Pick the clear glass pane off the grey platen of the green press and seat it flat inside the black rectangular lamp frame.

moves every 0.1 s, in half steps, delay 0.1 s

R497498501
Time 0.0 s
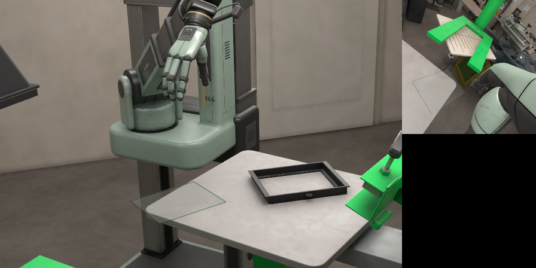C520 R492608612500600500448500415096t515488623i521606624m504606625r487607622e494573656

R493502496501504496500t500503501i500497501m500496500r500496500
R483506489505508489500t500507501i500493501m500493500r500493500
R473514480509516479500t500510501i500490501m500490500r500490500
R462520470512522470500t500511500i500490500m500489500r500490500
R451528461513528461500t500510500i500490500m500489500r500489500
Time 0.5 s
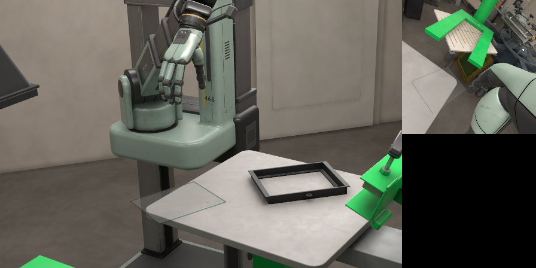C520 R489610610507600503443507418086t515497624i521596626m504598625r488598622e492573653

R443534456518534454500t500511500i500490500m500489500r500489500
R437538454520536451500t500511500i500489500m500489500r500489500
R435540453519538448500t500511500i500489500m500489500r500489500
R435540453519538448500t500511500i500489500m500489500r500489500
R438540452519540448500t500510500i500489500m500489500r500489500
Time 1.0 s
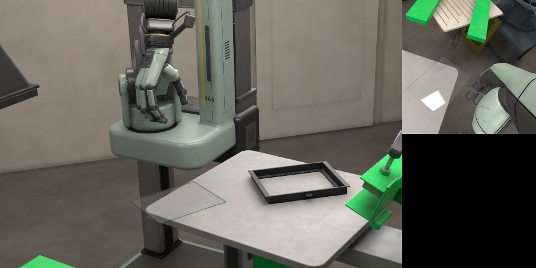C520 R479618601543590509432539437052t515513624i521580626m504580625r488581622e473575639

R438542452521540449500t500510500i500489500m500489500r500489500
R440542453519540448500t500509500i500494500m500495500r500495500
R439544455519538448500t500504500i500495500m500495500r500495500
R439544455519538448500t500503500i500497500m500496500r500497500
R440544456521538449500t500501500m500499500
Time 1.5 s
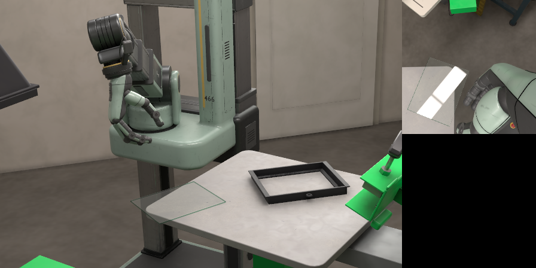C520 R468626591576565504440572465028t515525624i521568626m504568625r488569622e449584625

R440542456521540449500t501510498i500494498m500497499
R442544457521540449500t500501500i500499500m500499500
R442544457518540450500t500503499i500498499
R447542461517536452500t499497501i500503501
R451538466516532458500
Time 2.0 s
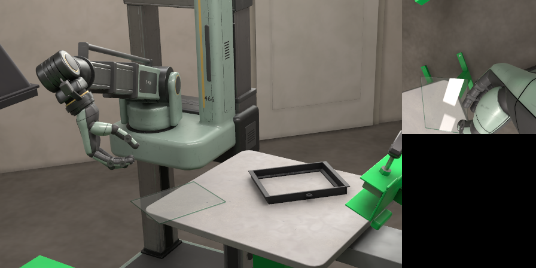C520 R456635581593533486466594492020t515529624i521564625m504566625r488567622e426598617

R463530473513526465500
R473522480511520476500
R482512488507512486500
hold
hold
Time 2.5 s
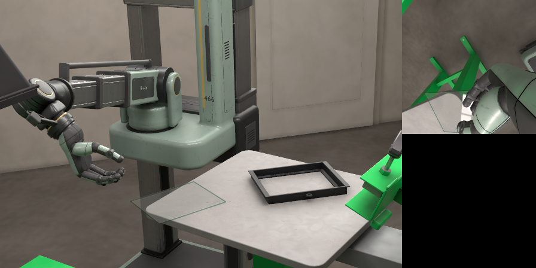C520 R450639575595514473486599504023t515527625i521566626m504566625r488567622e414610614

hold
hold
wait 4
R498516499
R499538497498498499500
R501562496
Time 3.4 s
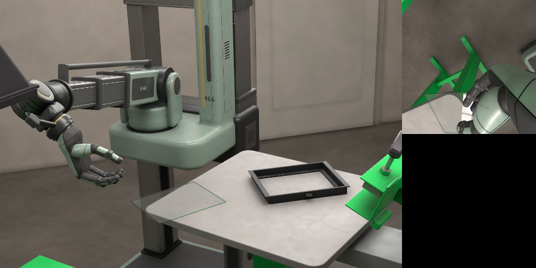C520 R449641575595514473486599504023t515527625i521566626m504566625r488567622e414611614

R504574493501496498500
R515576491501494498500
R527570489500492500500
R538550486
R544530488
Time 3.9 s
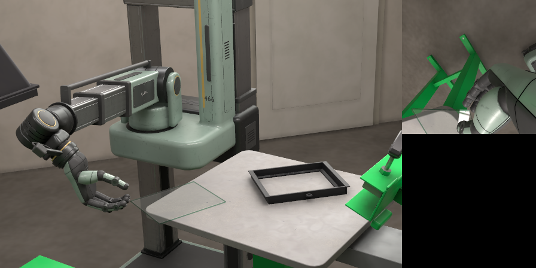C520 R453656573596513477487599503023t515527625i521566626m504566625r488567622e415624612

R543512490
R536504492
R529500493
R522498495
hold
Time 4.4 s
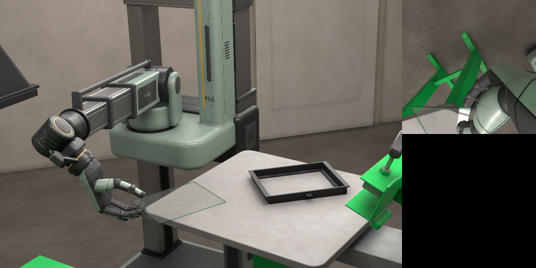C520 R461659571596514477487599503023t515527625i521566626m504566625r488567622e422627610

hold
R500498500
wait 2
Rt500504500i500496500m500496500r500496500
Rt500506500i500494500m500495500r500495500
Rt500506500m500495500r500495500
Rt500505500i500494500m500495500r500495500
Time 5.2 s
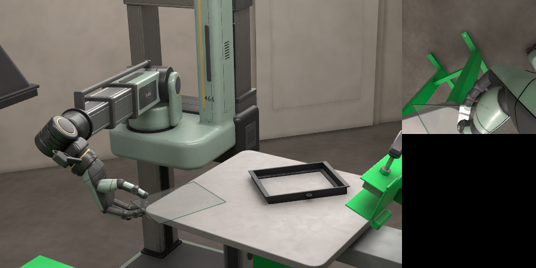C520 R462658571596514477487599503017t515530625i521563626m504563625r488564622e424627609

Rt500505500i500494500m500495500r500495500
Rt500505500i500494500m500495500r500495500
Rt500505500i500497500m500494500r500494500
Rt500505500i500500499m500500499r500494500
Ri500499499m500499499r500494500
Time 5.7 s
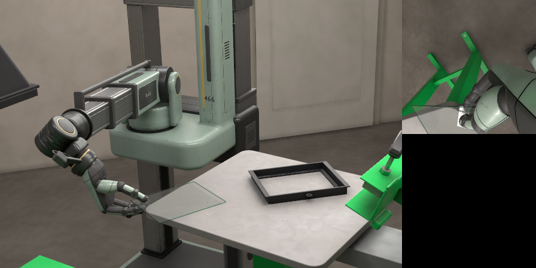C520 R462659571596514477487599503003t515538625i521556626m504556626r488556622e424627609

Rt501513495i499490497m500496498r500497499
Rt503524489i499483494m500492497r501494497
Rt504533482i498479491m501490495r501492496
Rt504532483r501494497
R497496501t504532483m501491496
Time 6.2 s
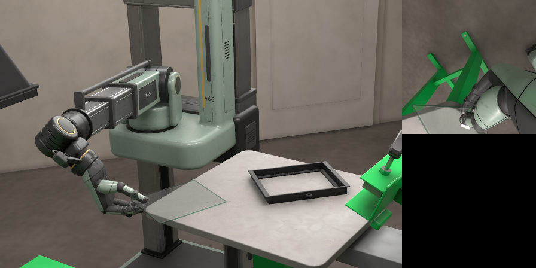C520 R462659571596514477487599503000t515540624i522553625m504554625r487553622e424627609

R497492501
R500486500
R500482500
R500478500
R500474500
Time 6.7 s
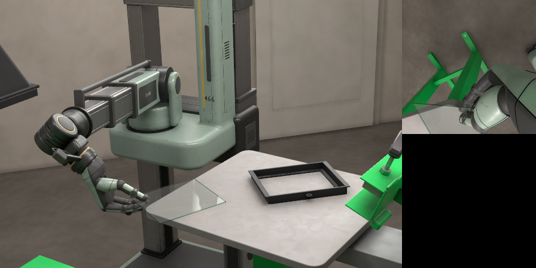C520 R462657571596514477487599503000t516540624i524553626m505553625r487553622e424626609

R500470500
R500464500
R500458500
R503454499
R503448499
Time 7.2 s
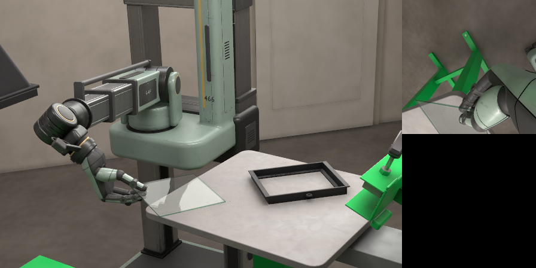C520 R462651571596514477486599503000t516540624i523553625m505553625r487552621e424620609

R506444499501500498500
R506442499
R508444498501498498500
R508452498
R506466499
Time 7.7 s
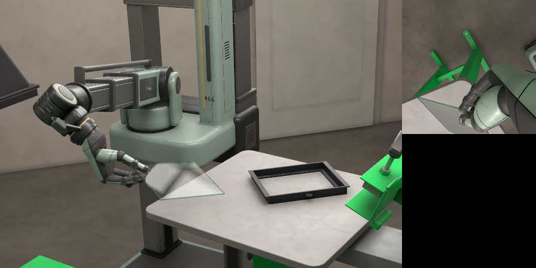C520 R464639570596514477486599503000t516539624i523552625m505553625r487552621e425611608

hold
hold
R497496501
hold
hold
hold
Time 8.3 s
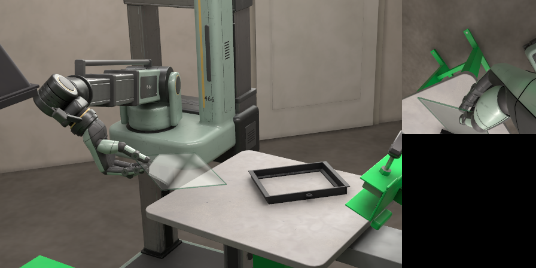C520 R465635570597514478486599503000t516539624i523552625m505553625r487552621e426607608

R511494505498504499500
R527490513497506501500
R548484522496510502500i496481490
R564480527494512501500
R581478534493516503500
R591478540493518503500
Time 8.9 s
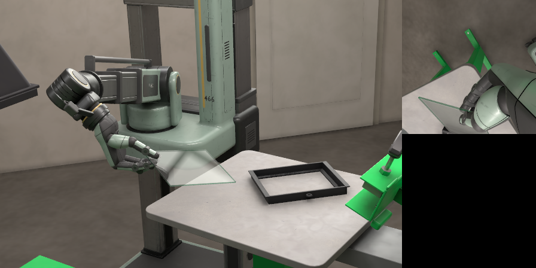C520 R471633573595515473485599502000t516539624i521552625m505552624r487552621e433605613

R599482543492520505500
R600484544492522505500i499481491
R600490544491522503500
R602494545491522503500
R602498545491520503500t504534482r501497499
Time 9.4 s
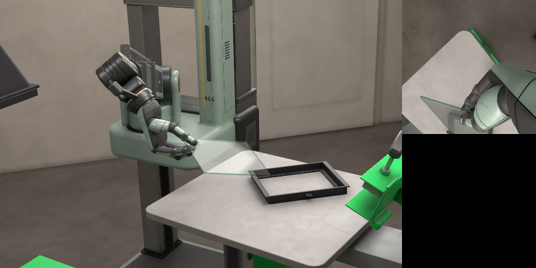C520 R492630581589517458481598499000t515539624i520553625m505552624r488551621e454603629

R600504544492520505500
R590506537492518505500
R578506534493516503500
R560506525494512501500
R545506520497508501500
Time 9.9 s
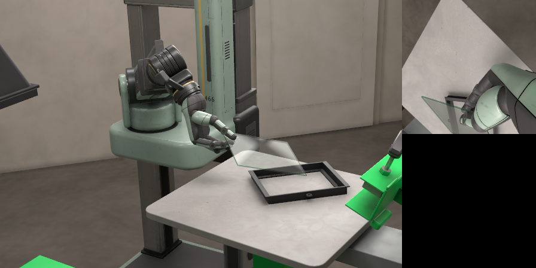C520 R513631589582518445477597496000t515539624i519553625m505552624r488551621e475605644

R526504512497504501500
hold
hold
hold
hold
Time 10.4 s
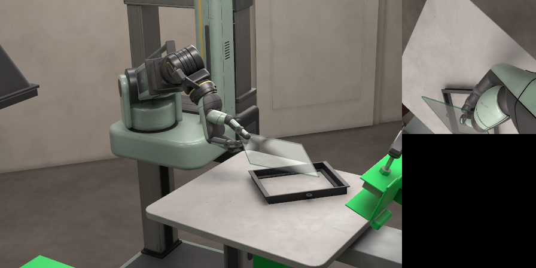C520 R519633591579517442475597495000t515539624i519553625m505552624r488551621e481606648

hold
R496496499
Ri500481491r500498499
hold
R496498499
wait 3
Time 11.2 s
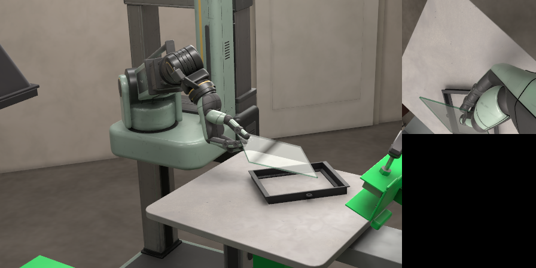C520 R519633591579517442475597495000t515539624i522553625m505553625r488552621e481606648

R497510501498502499500
R498522499496502499500
R500532500
R498532499
R498528496
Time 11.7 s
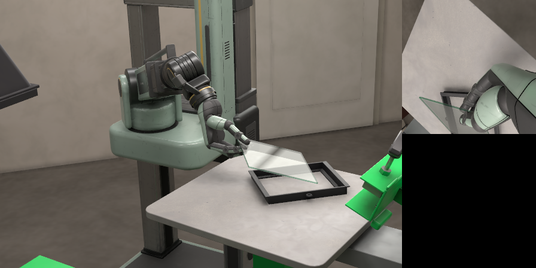C520 R519637591579517441475597494000t515539624i522553625m505553625r488552621e481609648

R497522493
R499518494
R498514496500500500500
R494514498505502508500
R489518498511502517500
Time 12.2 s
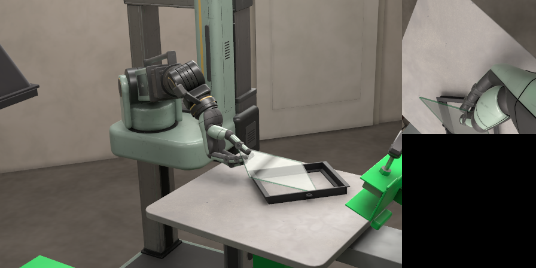C520 R519641590579517441475597494000t515539624i522553625m505553625r488552621e481614648

R487522498515504521500
R487524498516504523500
R488524500518506519500
R490524501521506519500
R491522499524506518500
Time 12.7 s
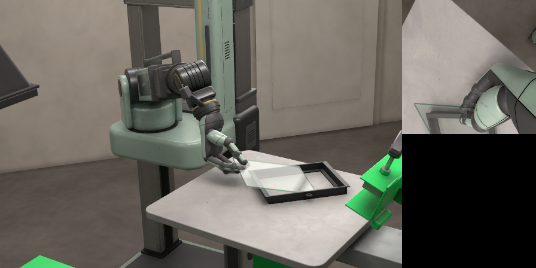C520 R517647590573535441461592505000t515540624i522553626m505553625r488552621e485612644

R492520497527506517500
R495514497526506515500
R496510499521504511500
R496506499514502507500t504532483i497479490m500490495r501494497
hold
